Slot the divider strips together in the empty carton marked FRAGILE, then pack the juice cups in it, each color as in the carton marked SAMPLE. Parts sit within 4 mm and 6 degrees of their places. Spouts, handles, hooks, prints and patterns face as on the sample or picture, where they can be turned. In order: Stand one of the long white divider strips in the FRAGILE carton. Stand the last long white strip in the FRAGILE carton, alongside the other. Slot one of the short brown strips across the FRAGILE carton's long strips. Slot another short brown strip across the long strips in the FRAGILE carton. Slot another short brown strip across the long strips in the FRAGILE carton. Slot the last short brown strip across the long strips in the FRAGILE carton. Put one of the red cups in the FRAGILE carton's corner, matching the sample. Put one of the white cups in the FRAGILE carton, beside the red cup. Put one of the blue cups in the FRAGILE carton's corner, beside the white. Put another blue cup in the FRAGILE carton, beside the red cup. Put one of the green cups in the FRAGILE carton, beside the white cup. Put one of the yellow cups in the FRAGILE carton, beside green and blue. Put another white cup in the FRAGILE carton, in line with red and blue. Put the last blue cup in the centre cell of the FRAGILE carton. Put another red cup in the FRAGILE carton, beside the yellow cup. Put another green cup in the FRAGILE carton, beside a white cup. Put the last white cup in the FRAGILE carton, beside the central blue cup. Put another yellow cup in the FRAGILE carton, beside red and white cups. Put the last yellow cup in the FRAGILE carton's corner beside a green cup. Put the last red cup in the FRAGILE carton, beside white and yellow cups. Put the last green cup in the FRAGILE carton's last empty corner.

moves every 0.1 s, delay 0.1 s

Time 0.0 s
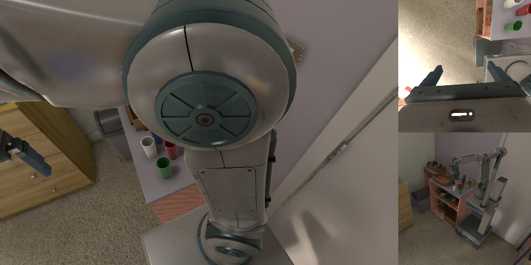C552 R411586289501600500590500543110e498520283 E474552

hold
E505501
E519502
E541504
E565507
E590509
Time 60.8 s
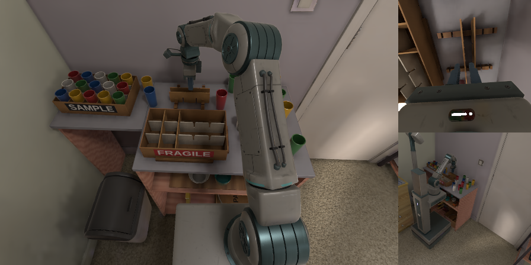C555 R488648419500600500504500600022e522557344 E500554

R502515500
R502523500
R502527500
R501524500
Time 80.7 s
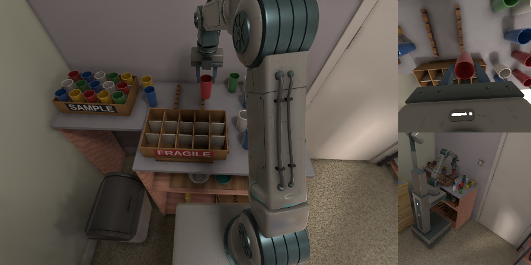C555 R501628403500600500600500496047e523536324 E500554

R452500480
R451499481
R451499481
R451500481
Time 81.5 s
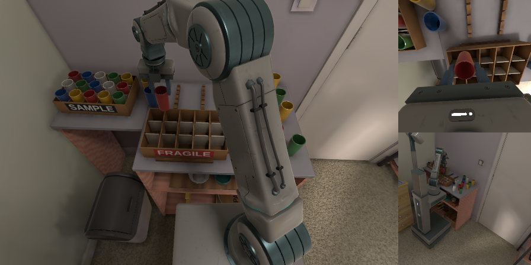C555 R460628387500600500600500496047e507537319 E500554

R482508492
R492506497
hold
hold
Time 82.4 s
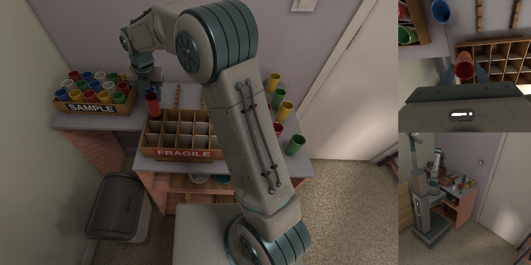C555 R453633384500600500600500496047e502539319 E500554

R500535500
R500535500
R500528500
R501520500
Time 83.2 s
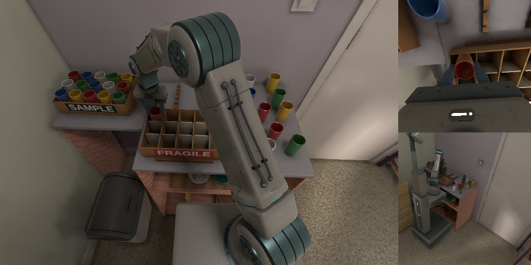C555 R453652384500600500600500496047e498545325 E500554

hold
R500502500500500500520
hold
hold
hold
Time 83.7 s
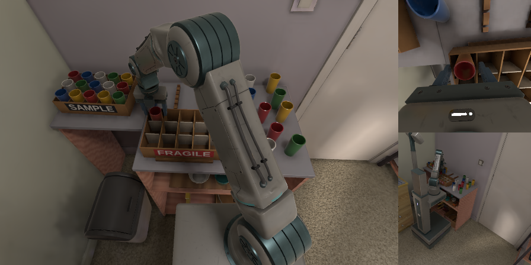C555 R453653384500600500600500496067e498545325 E500554

hold
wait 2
R501489500
R502479500
R511470499
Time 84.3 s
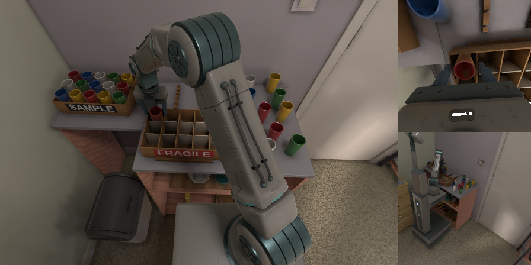C555 R453651384500600500600500496067e498545324 E500554

R523468499
R538477498
R548490498
R553497498
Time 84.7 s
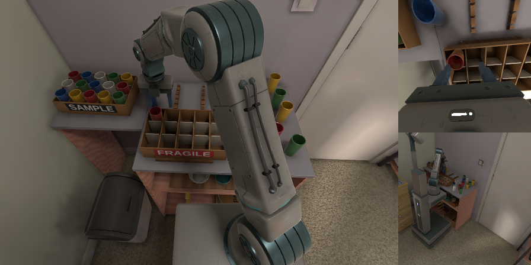C555 R462639384500600500600500496067e506538319 E500554

R555499498
R555500497
R554501498
R554500498
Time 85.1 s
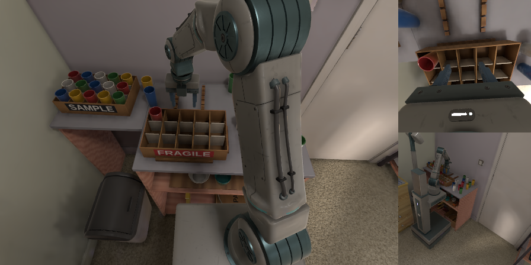C555 R486639383499600500600501496067e517532315 E500554

R554500498
R554500498500500499500
R555500498
R555500498
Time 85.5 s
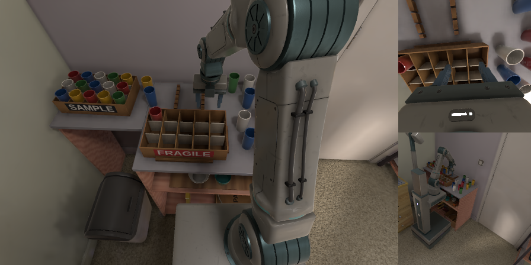C555 R509639382499600500600501496067e526528312 E500554

R554500498
R551502498
R547505498
R534509498
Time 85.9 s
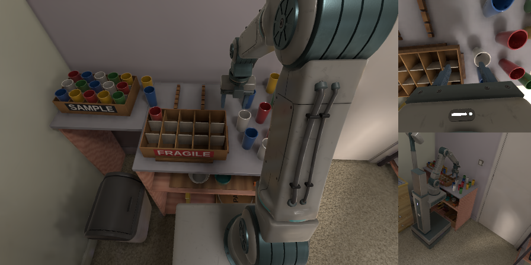C555 R532639381500600500600500496067e533527310 E500554

R520511499
R508508500
hold
R500500500
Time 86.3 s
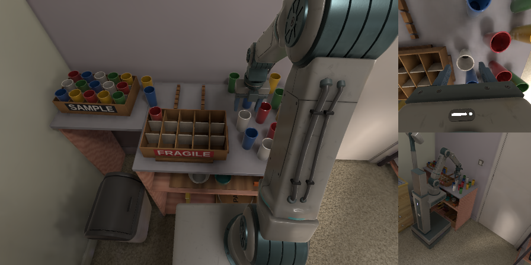C555 R542643381500600500600500496067e537528312 E500554

hold
R500501500
R501505499
R501511499
R501517499
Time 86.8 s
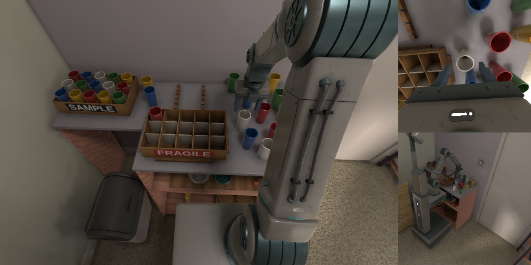C555 R542644380500600500600500496067e537528312 E500554

R500519499
R500516500
R500512500
R500507500
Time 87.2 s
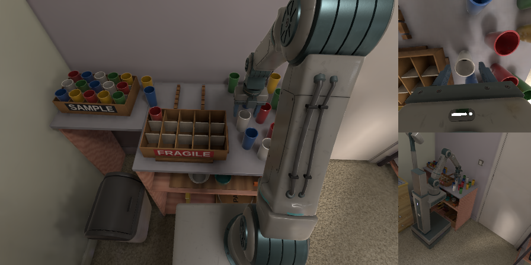C555 R542651380500600500600500496067e537531317 E500554

hold
hold
R500500500
R500500500500500500478
hold
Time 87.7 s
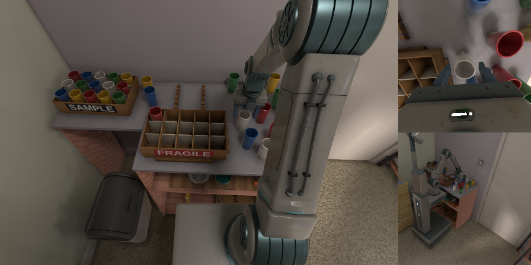C555 R542653380500600500600500496067e537531318 E500554

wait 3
R500500500500500500495
hold
hold
R500490500500500500504
R500478500
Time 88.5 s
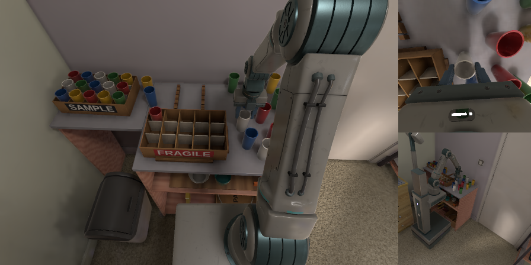C555 R542652380500600500600500496048e537531318 E500554

R500464500
R499455499
R489453498
R476459497
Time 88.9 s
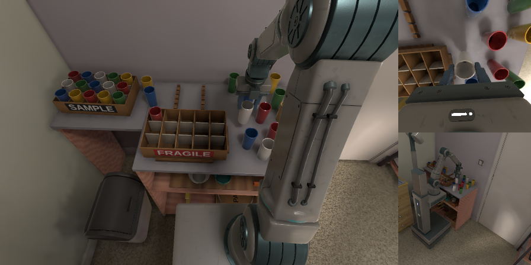C555 R542636380500600500600500496048e537527309 E500554

R461476495
R450492494
R446499493
R446500493
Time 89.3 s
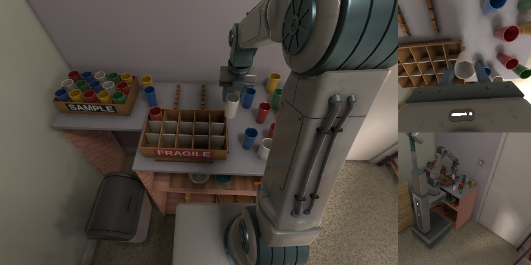C555 R524628378500600500600500496048e532524302 E500554

R446500493
R446500493
R445500493
R446499493
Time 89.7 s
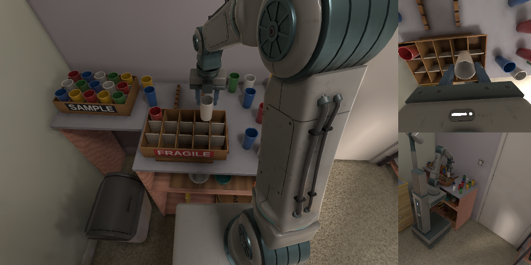C555 R501628375500600500600500496048e526524302 E500554

R446500492
R446500493
R446499493
R447500493
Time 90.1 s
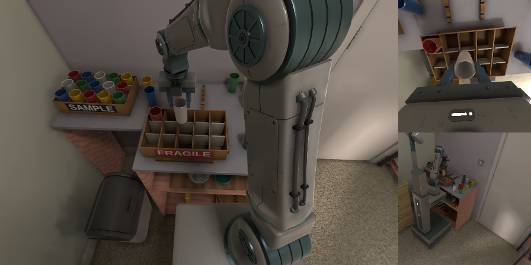C555 R477628372501600500600499496048e518526305 E500554

R449500493
R453502494
R465506495
R479509497500500501500
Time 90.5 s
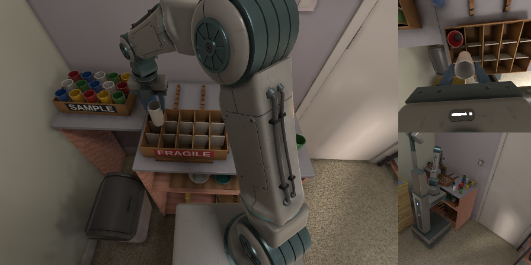C555 R456628369501600500600499496048e509530309 E500554

R491506499
hold
hold
hold
hold
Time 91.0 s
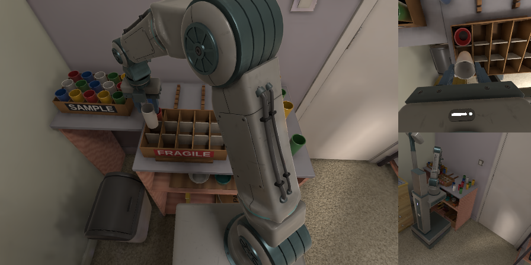C555 R453631369500600500600500496048e506532310 E500554

R500508500
R500518500
R500529500
R500535500
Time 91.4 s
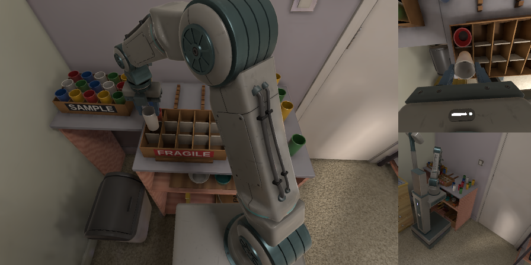C555 R452636369500600500600500496048e505533311 E500554

R500534500
R500528500
R500520499
R500514500
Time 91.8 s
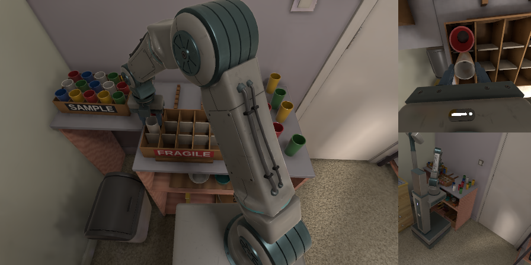C555 R452650369500600500600500496048e501537316 E500554

R500507500
hold
hold
R501501500499500500519
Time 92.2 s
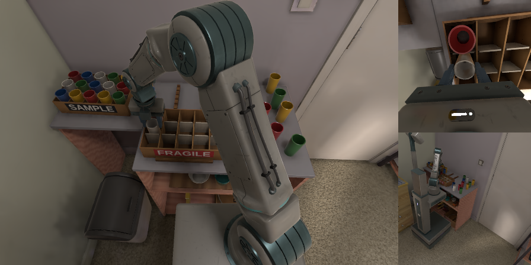C555 R452652369500600500600500496048e500539318 E500554

hold
R501501500500500500500
hold
hold
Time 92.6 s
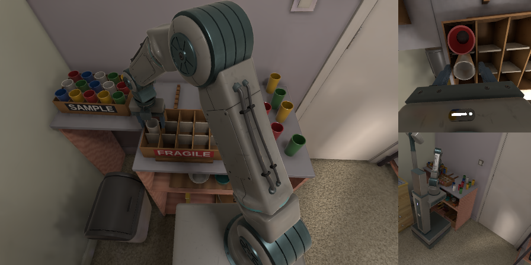C555 R453652369500600500600500496067e500539318 E500554

R500500500
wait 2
R500491500
R500481501
R499472508
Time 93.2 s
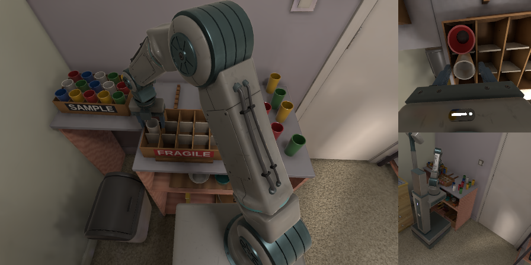C555 R453651368500600500600500496067e501538317 E500554

R496468517
R492477531
R490488542
R489497549
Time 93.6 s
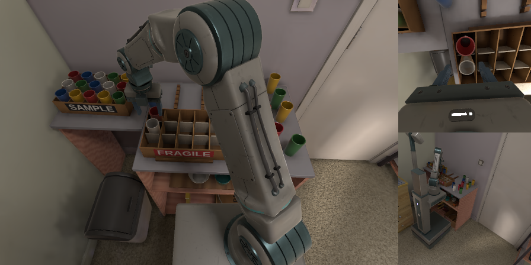C555 R450639376500600500600500496067e502538318 E500554

R489499550
R488500549
R488501548
R489503546
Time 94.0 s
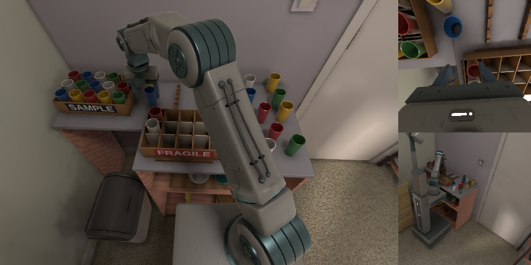C555 R446638397500600500600500496067e496551331 E500554

R490505542
R493508530
R496510517
R499506507
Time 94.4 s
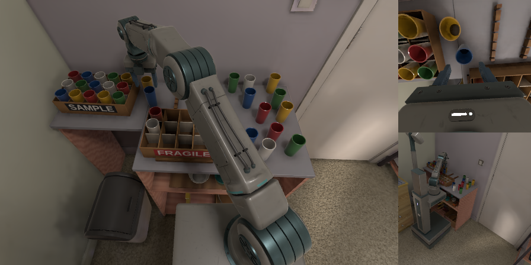C555 R442641413500600499600500496067e491570341 E500554

hold
R500500501
hold
hold
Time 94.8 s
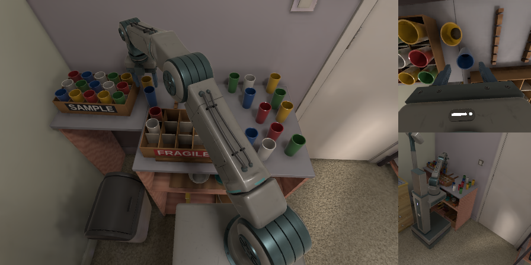C555 R441643416500600500600500496067e490573343 E500554

R501505500
R502511501
R502517502
R501519502
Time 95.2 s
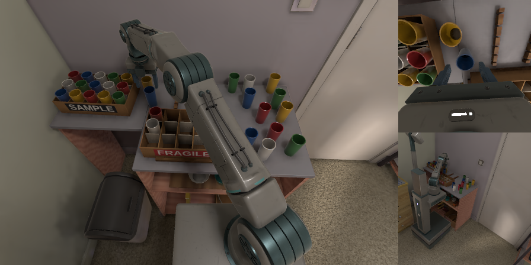C555 R442645416500600500600500496067e490574343 E500554

R500517501
R500513500
R501507500
hold
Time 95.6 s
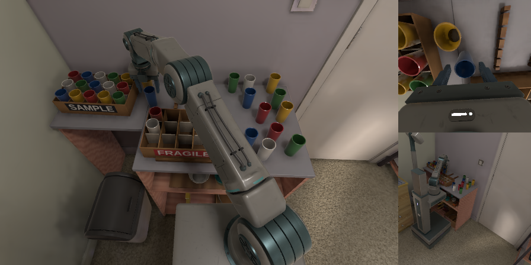C555 R442652416500600500600500496067e490576344 E500554

hold
hold
R500499500500500500478
hold
hold
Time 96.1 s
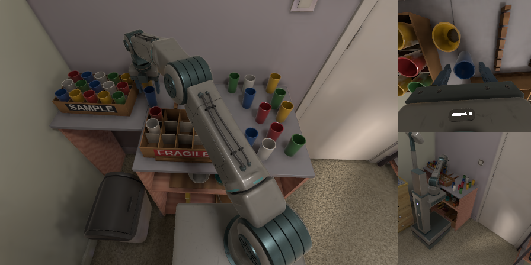C555 R442653416500600500600500496063e490576344 E500554

hold
hold
R500500500500500500496
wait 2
R500491499500500500504
R500480499
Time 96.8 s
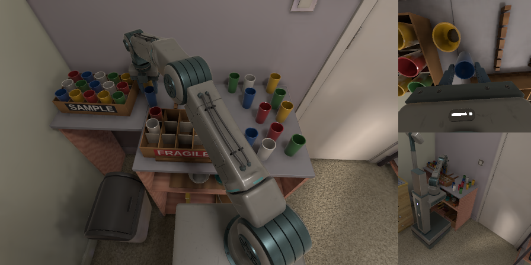C555 R442653416500600500600500496048e490576344 E500554

R500465500
R500456500
R500450499
R501451495
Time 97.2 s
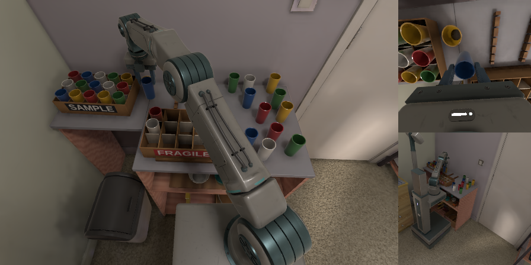C555 R442637416500600500600500496048e490573343 E500554

R503463481
R506478465
R508489454
R508496450
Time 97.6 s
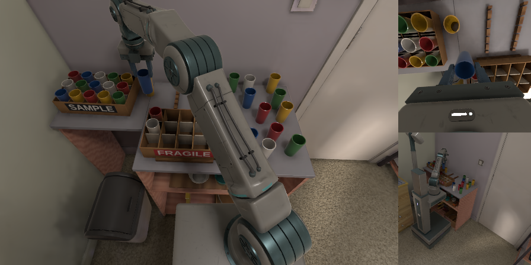C555 R443624406500600500600500496048e493560336 E500554

R508500448
R508500447
R509499448
R509500448
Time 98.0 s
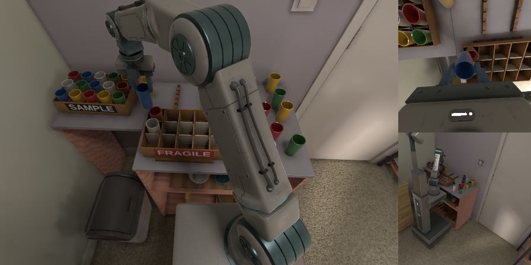C555 R447623384500600501600500496048e500541320 E500554

R508500448
R508500449
R508505454
R507512460
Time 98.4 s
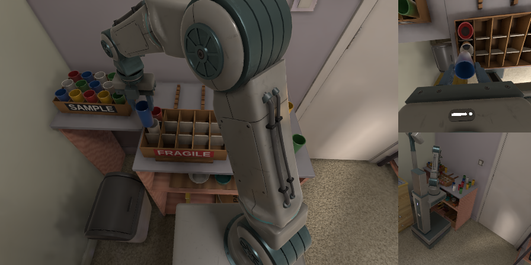C555 R450624362500600500600500496048e506530306 E500554

R504517474
R502518489
R501512498
hold
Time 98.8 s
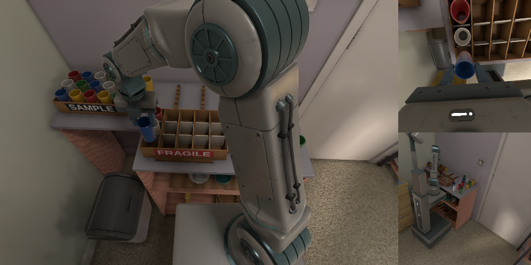C555 R452631353500600500600500496048e508527301 E500554

hold
hold
R500508501
R500518501
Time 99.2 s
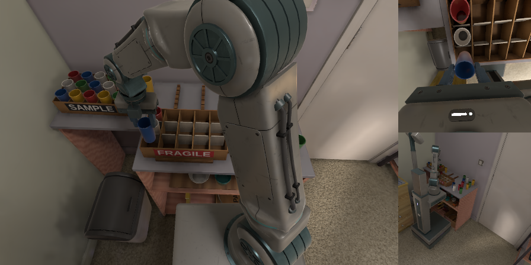C555 R452631353500600500600500496048e508527301 E500554

R499529500
R499535500
R500533500
R500527500
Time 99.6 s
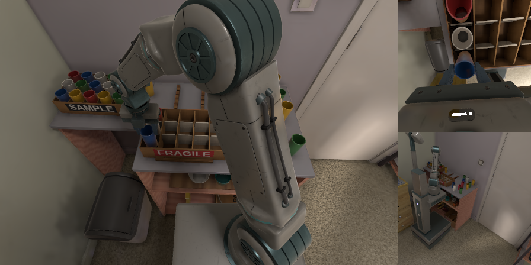C555 R452644353500600500600500496048e504530305 E500554

R500520500
R500514500
R501507500
hold
